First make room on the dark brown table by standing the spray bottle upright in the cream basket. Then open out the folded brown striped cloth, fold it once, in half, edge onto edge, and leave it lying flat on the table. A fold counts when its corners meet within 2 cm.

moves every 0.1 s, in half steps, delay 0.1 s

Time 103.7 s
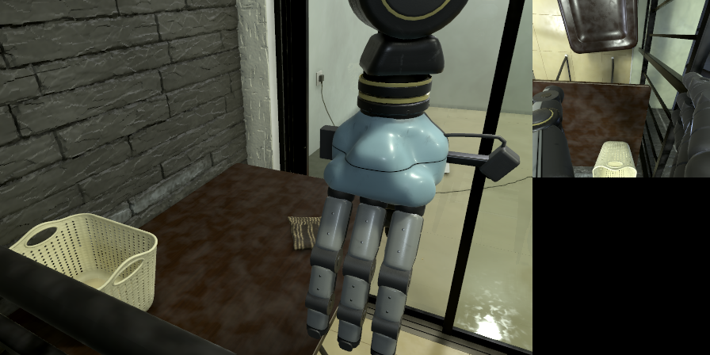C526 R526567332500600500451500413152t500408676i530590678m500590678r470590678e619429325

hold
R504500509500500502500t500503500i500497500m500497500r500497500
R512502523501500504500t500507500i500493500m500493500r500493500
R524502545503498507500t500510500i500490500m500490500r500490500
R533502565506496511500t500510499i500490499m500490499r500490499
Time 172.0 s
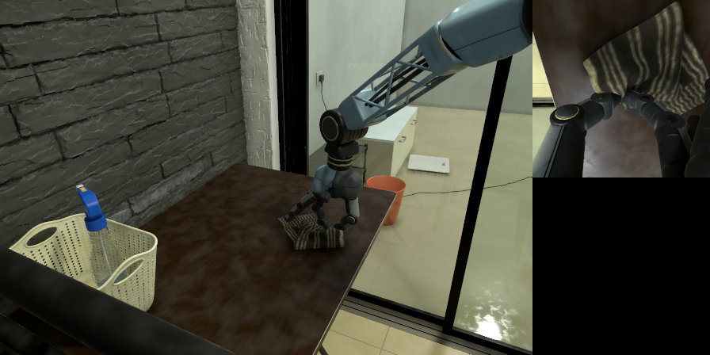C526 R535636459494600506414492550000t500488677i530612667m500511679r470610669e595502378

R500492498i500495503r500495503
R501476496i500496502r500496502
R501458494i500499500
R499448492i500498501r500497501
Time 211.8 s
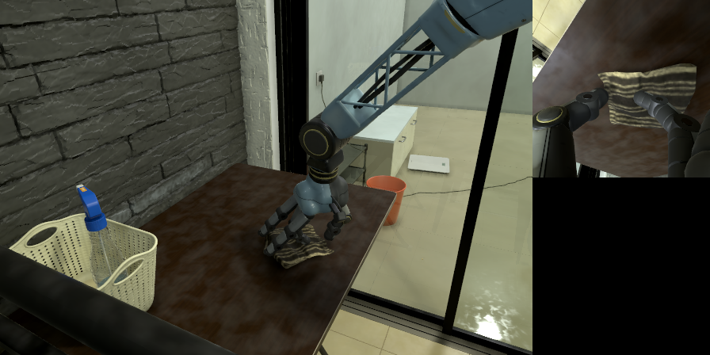C526 R522630439497598519403501475034t500470676i530625657m500528678r470625657e590489363

R499528496
R498520498
R498518498500498500500
hold
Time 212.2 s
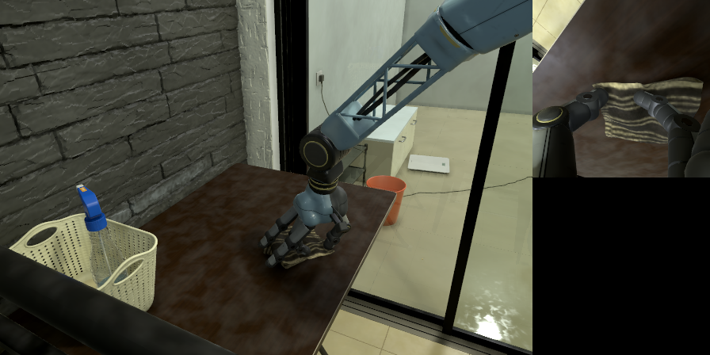C526 R522636438496598517404501472034t500470676i530625657m500528678r470625657e590493365

hold
R502504500
hold
Rt500502500m500499500
Rt500505500m500496500
hold
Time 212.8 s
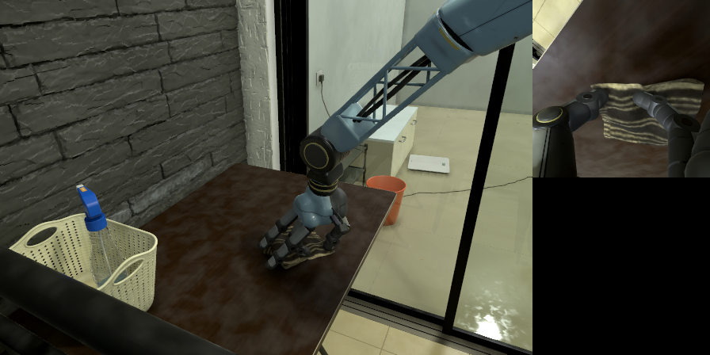C526 R522636438496598517404501471033t500470676i530625657m500527678r470625657e590493366

Rt500505500m500496501
Rt500505500m500497501
Rt500505500m500496500
Rt500505500m500495500
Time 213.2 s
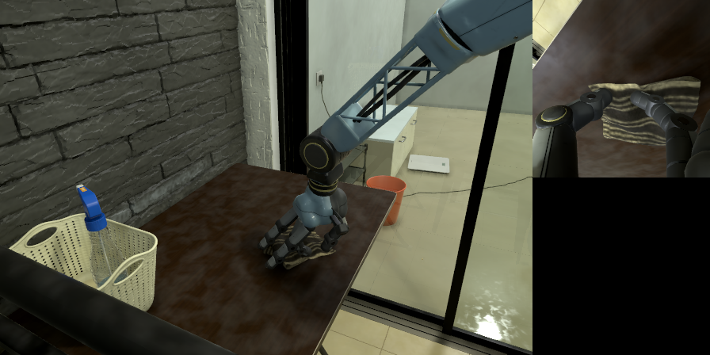C526 R522636438496598517404501471023t500476676i530625657m500523678r470625657e590493366

Rt500505500
Rt500505500m500496500
Rt500505500m500496500
Rt500505500
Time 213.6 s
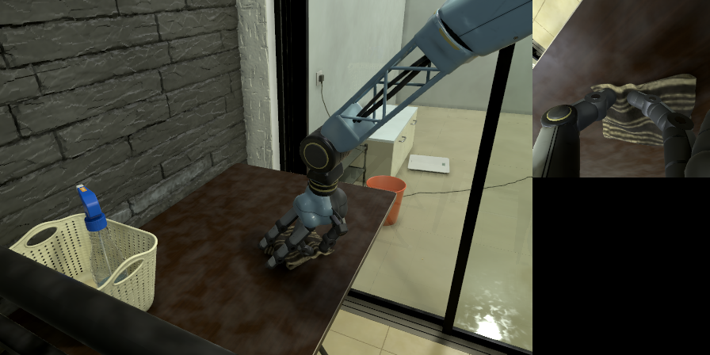C526 R522636438496598517404501471013t500482676i530625657m500518677r470625657e590493366

Rt500505500m500497501
Rt500505500m500497501
Rt500505500m500496501
Rt500505500m500496500
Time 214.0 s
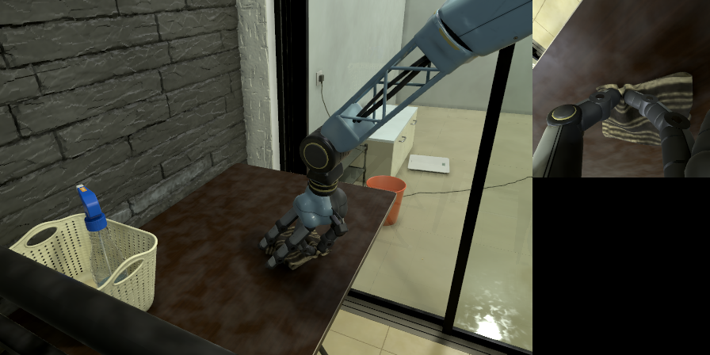C526 R522636438496598517404501471003t500487676i530625657m500514678r470625657e590493366

Rt500505500m500495500
Rt500506500m500499500
Rt500504498m500495498r500499501
Rt500508496i500497502m500487495r500495504
Rt500512494i500493506m500480492r500493506
Rt500513494i500493506m500479491r500493506
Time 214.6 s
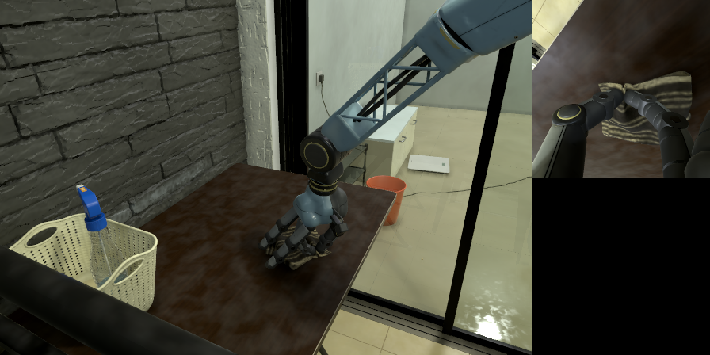C526 R522636438496598517404501471000t500490676i530624658m500513678r470623658e590493366

Ri500492506r500492506
Ri500492506r500492506
Ri500492506r500492506
Ri500492505r500492505
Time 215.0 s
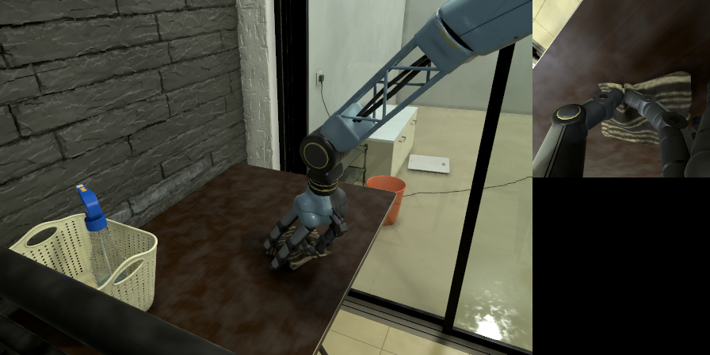C526 R522636438496598517404501471000t500490676i530614666m500513678r470614666e590493366

R502502498i500492505r500492505
R502490498r500493504
R502474500i500494503r500493504
R500456500
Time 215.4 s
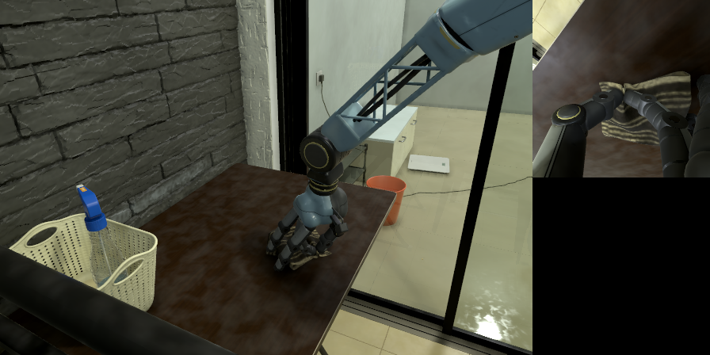C526 R522635438496598517404501471000t500490676i530605672m500513678r470604672e590493365

R498446500i500495502r500496502
R498434502498500500500i500495502r500497501
R498426502496500499500i500495502
R495414503r500497501
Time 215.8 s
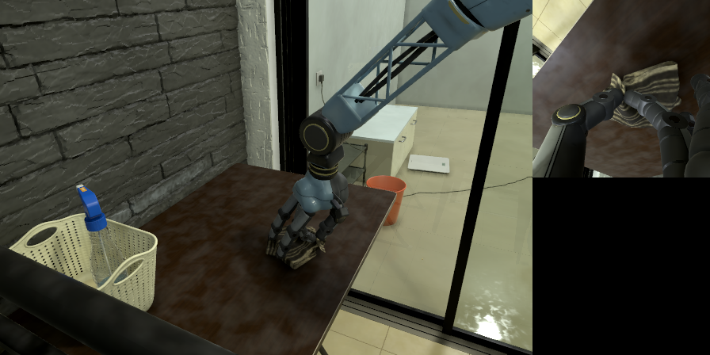C526 R522625438496598517404501471000t500490676i530598675m500513678r470598675e592485364

R493406503496500499500r500497501e516452489
R493402503496500499500
R493402503496500499500
R493402503496500497500
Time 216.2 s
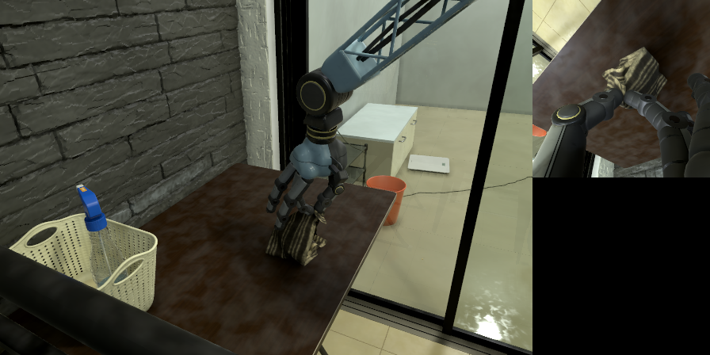C526 R521606438496599515404500471000t500490676i530595676m500513678r470595676e596475363

R493402503494500497500
R493402503
R495402503496502499500
R493402503496502499500
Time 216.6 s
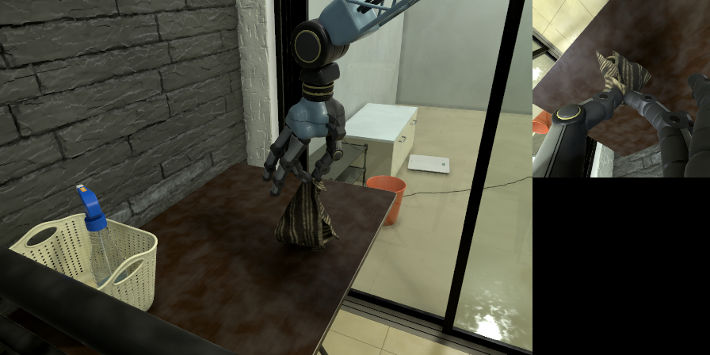C526 R519585439497599512404500471000t500490676i530595676m500513678r470595676e600466361

R493402503496500499500
R493404503496500499500
R493408503496500497500
R496420501496500497500
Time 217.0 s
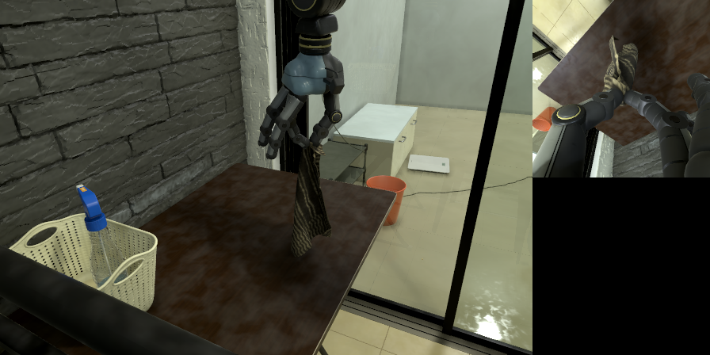C526 R518565439497599510404500471000t500490676i530595676m500513678r470595676e604460361

R496436501496500499500
R498452502
R498468502498500500500
R498486502
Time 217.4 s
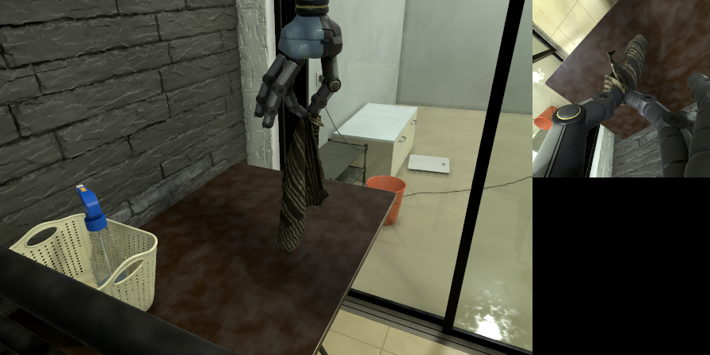C526 R517550439497600507404500471000t500490676i530595676m500513678r470595676e606458361

hold
hold
hold
hold
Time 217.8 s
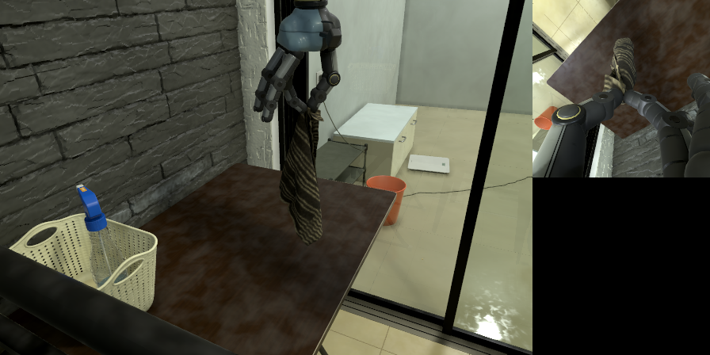C526 R517549439498600507404500471000t500490676i530595676m500513678r470595676e606459362

hold
hold
hold
hold
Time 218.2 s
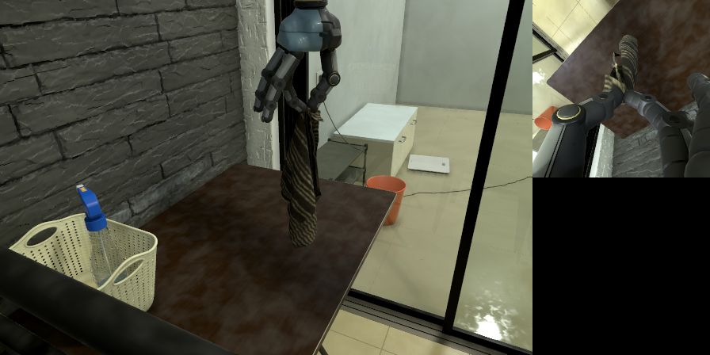C526 R517549439498600507404500471000t500490676i530595676m500513678r470595676e606459362

hold
hold
hold
hold
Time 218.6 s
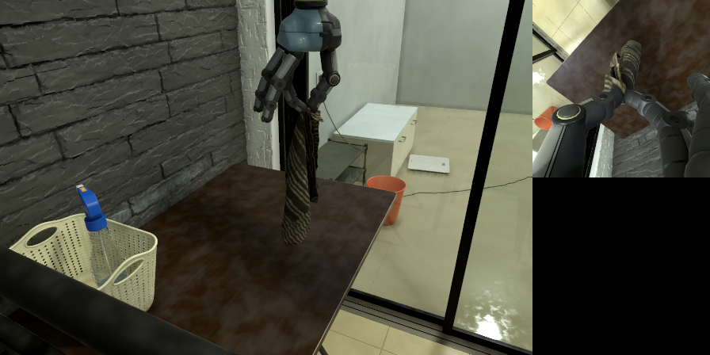C526 R517549439498600507404500471000t500490676i530595676m500513678r470595676e606459362

hold
hold
hold
hold
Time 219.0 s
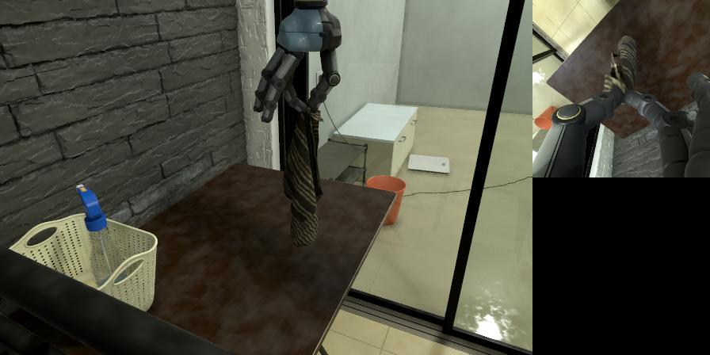C526 R517549439498600507404500471000t500490676i530595676m500513678r470595676e606459362

hold
hold
hold
hold
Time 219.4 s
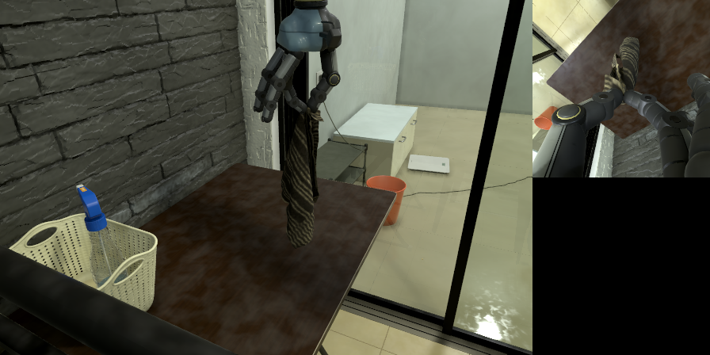C526 R517549439498600507404500471000t500490676i530595676m500513678r470595676e606459362

hold
hold
hold
hold
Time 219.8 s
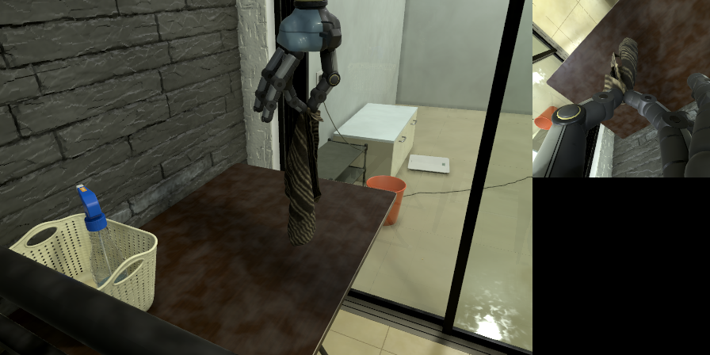C526 R517549439498600507404500471000t500490676i530595676m500513678r470595676e606459362

hold
hold
hold
hold
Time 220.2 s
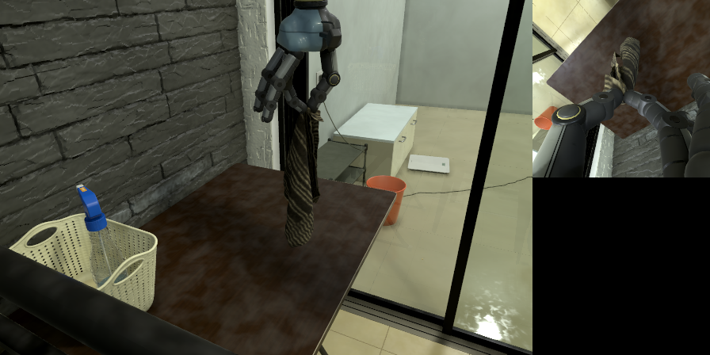C526 R517549439498600507404500471000t500490676i530595676m500513678r470595676e606459362

hold
hold
hold
hold
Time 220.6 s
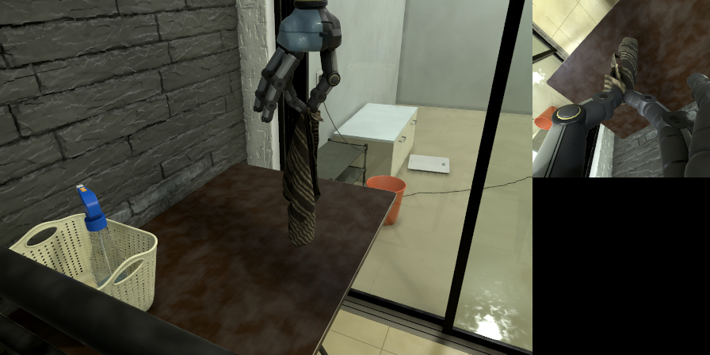C526 R517549439498600507404500471000t500490676i530595676m500513678r470595676e606459362

hold
hold
hold
hold
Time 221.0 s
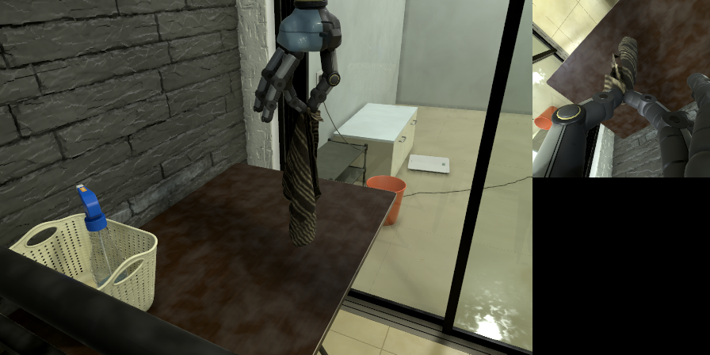C526 R517549439498600507404500471000t500490676i530595676m500513678r470595676e606459362

hold
hold
hold
hold
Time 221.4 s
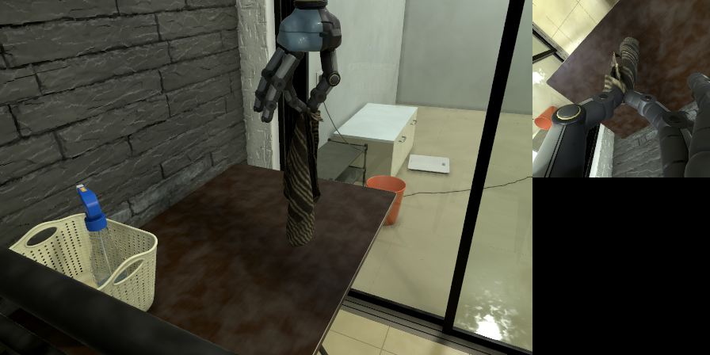C526 R517549439498600507404500471000t500490676i530595676m500513678r470595676e606459362

hold
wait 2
R498498500500506500500
R496498499500512500500
R492500499498522500500
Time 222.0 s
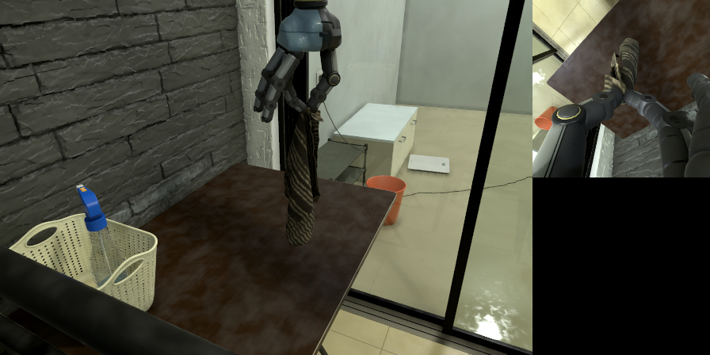C526 R517549439498600507404500472000t500490676i530595676m500513678r470595676e606459362

R490500498498528502500
R488500498498534502500
R489500496498536502500
R486500498498538500500
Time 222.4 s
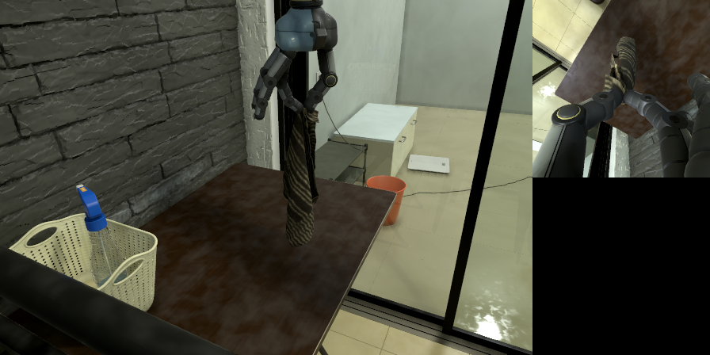C526 R515549439499600506400499491000t500490676i530595676m500513678r470595676e604461362

R488500498496538499500
R486500498496538501500
R488500498498536502500
R488500498498536502500
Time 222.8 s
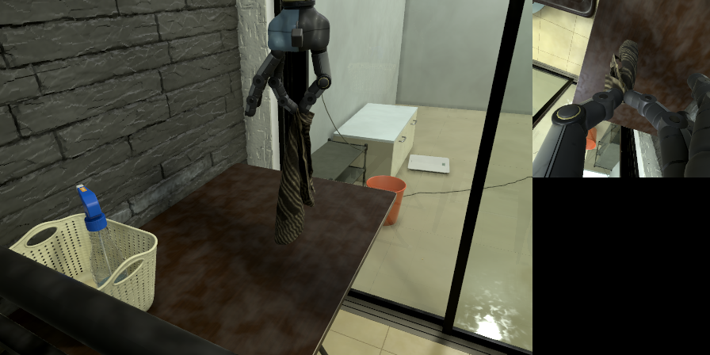C526 R512549438500600503402499519000t500490676i530595676m500513678r470595676e601466362

R486500498498538502500
R486502499498538502500
R488500498498538502500
R488500500496536501500
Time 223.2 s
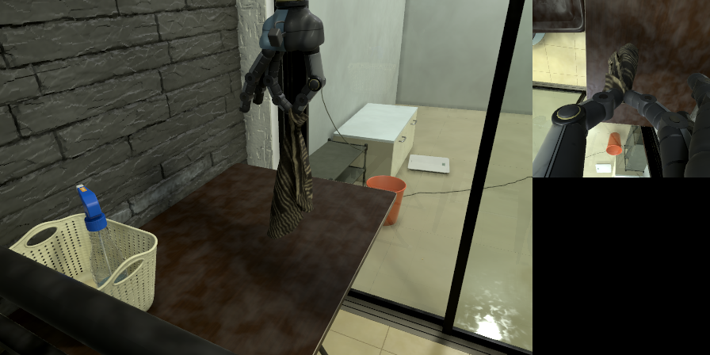C526 R509549438500600502410499544000t500491676i530595676m500513678r470595676e598471363

R486500499495536503500
R482500501497536508500
R482498501497538508500
R480498500496536509500e494512501
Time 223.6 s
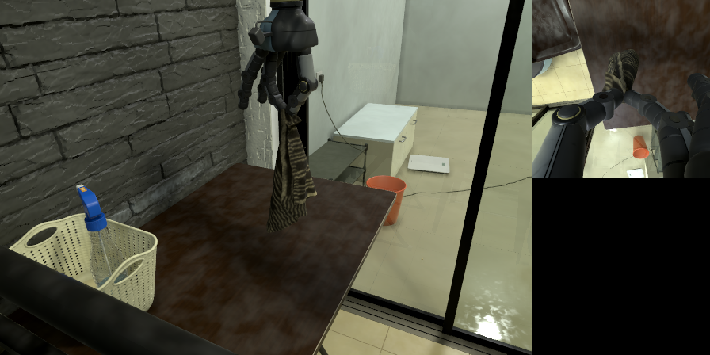C526 R506549438498600500426499567000t500491676i530595676m500513678r470595676e597475364

R479502504496536509500
R480500500496536511500
R479498502496536511500
R479500502496536511500
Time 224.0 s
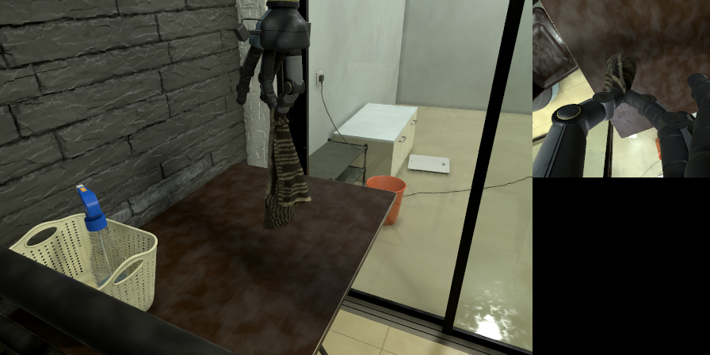C526 R502549438491600498446497584000t500491676i530595676m500513678r470595676e596477365

R477500502496536511500
R480498500496536511500
R480498500496536511500
R480500500496536511500
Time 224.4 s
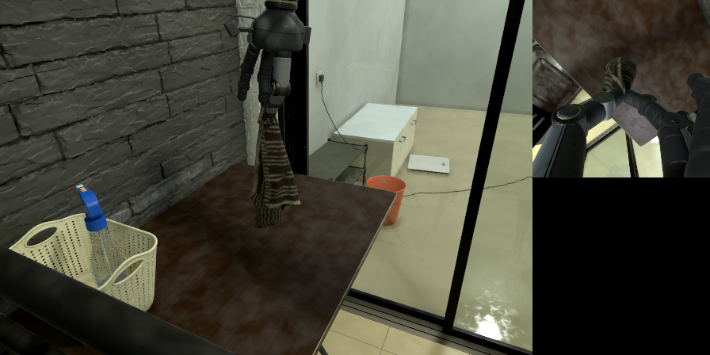C526 R497549439483599498470497595000t500491676i530595676m500513678r470595676e596476364

R478500500496536509500
R477498502498536510500
R477502502498536512500
R478500500500536512500
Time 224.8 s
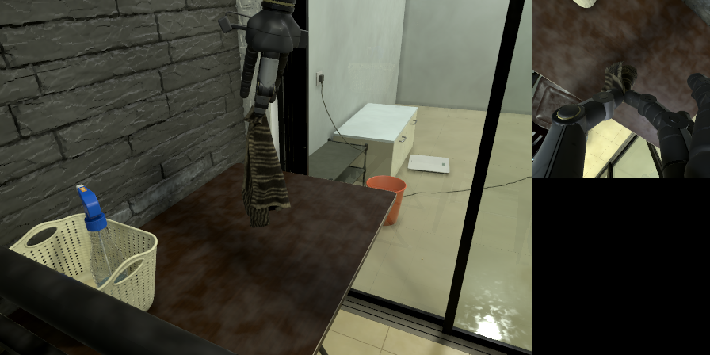C526 R492549439476597501497498600000t500491676i530595676m500513678r470595676e596475362

R475500502502536511500
R473500501506536511500
R471502501506534511500
R474498499508534512500
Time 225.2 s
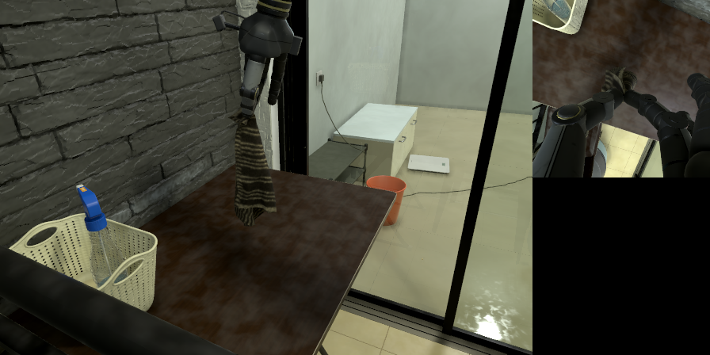C526 R487549439470595509523498597000t500491676i530595676m500513678r470595676e594472357

R471500501508536512500
R470500499508536512500
R471502501508536512500
R471502501508536512500
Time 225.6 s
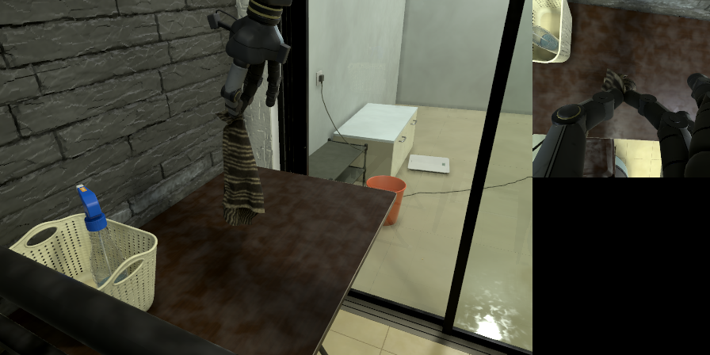C526 R481549440467592522547497588000t500491676i530595676m500513678r470595676e591472350

R469502501508536510500
R469502501508536510500
R469504501508534512500
R471500501510534512500
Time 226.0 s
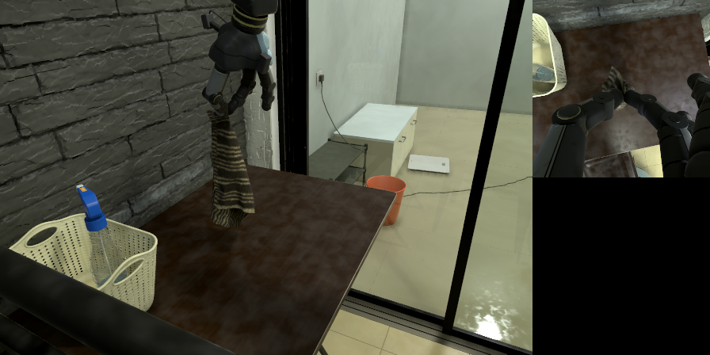C526 R475550440468588535569497572000t500491676i530595676m500513678r470595676e586476343

R473500501508532510500
R476502500507528507500
R481502503505522507500
R488500500505516507500
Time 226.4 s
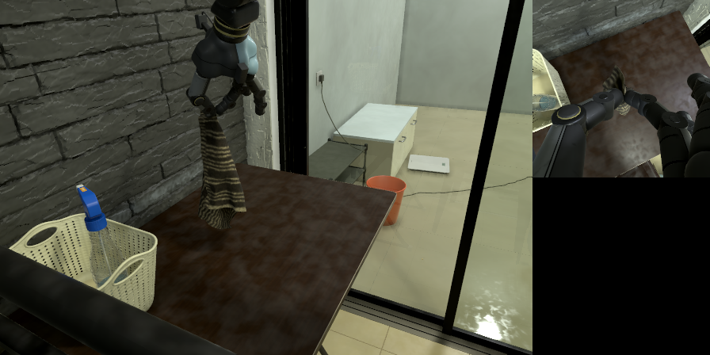C526 R469550441471584546584499555000t500491676i530595676m500513678r470595676e581484339

R490498498503512505500
R494502499
hold
hold
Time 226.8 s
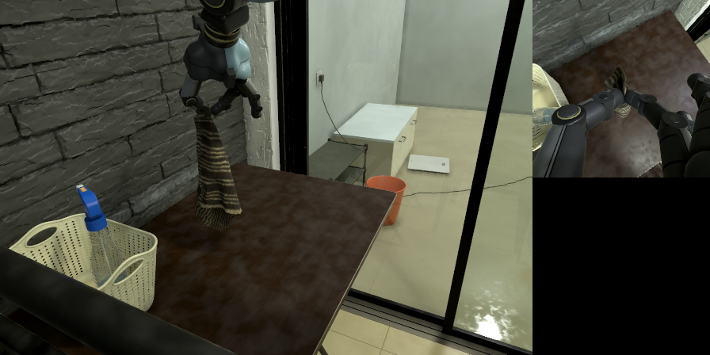C526 R467550441473582550588500547000t500491676i530595676m500513678r470595676e579489338

hold
hold
hold
hold
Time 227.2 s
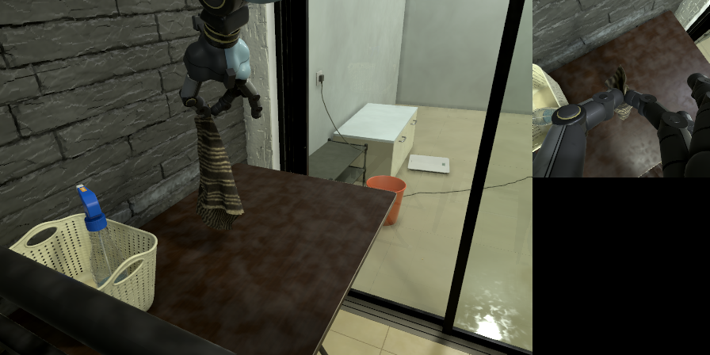C526 R467550441473582550588500547000t500491676i530595676m500513678r470595676e579489338

hold
hold
hold
hold
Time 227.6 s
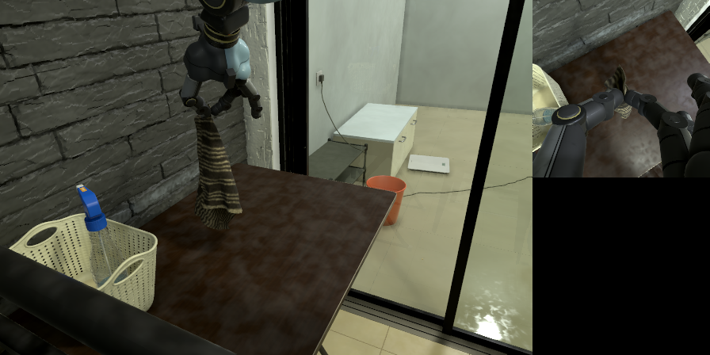C526 R467550441473582550588500547000t500491676i530595676m500513678r470595676e579489338

hold
hold
hold
hold
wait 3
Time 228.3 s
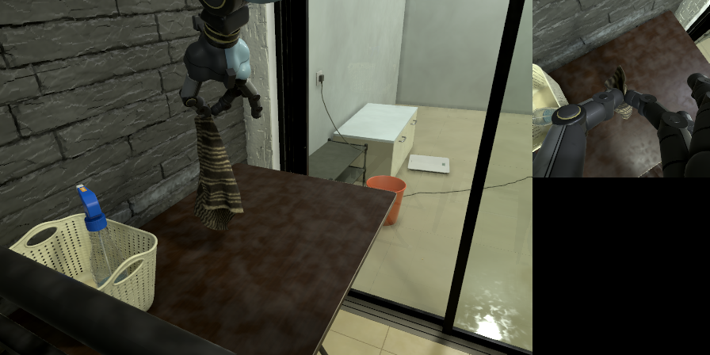C526 R467550441473582550588500547000t500491676i530595676m500513678r470595676e579489338

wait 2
R502502500
R505514497
R509532494502500500500
R516552489
R523566486504500501500e489494449
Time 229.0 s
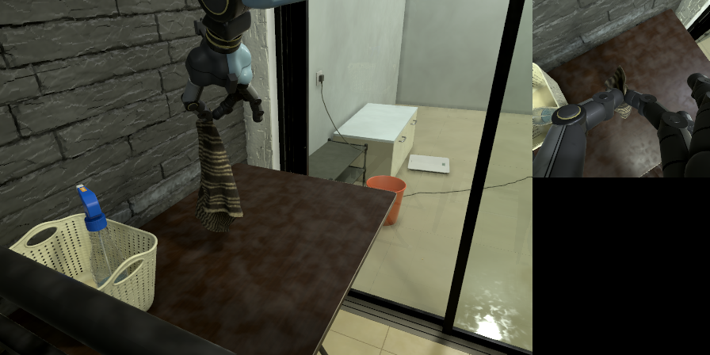C526 R468553440473582551588500547000t500491676i530595676m500513678r470595676e579488336

R528572479504500503500
R535572474506500503500
R542568471506498503500
R544564469506498501500
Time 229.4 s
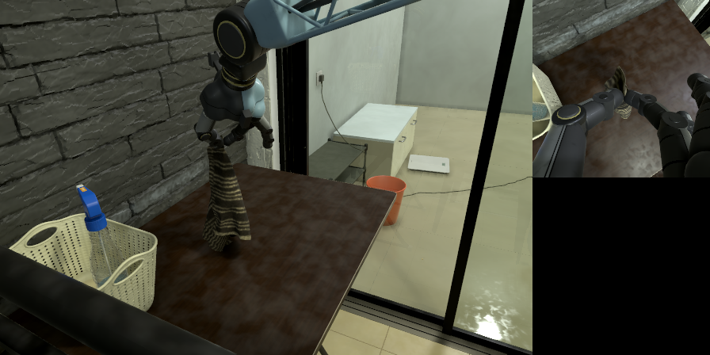C526 R473568437471580553588501547000t500491676i530595676m500513678r470595676e577485325

R544562467508498503500
R544562467508498503500
R548564468506498503500
R546564468506498503500
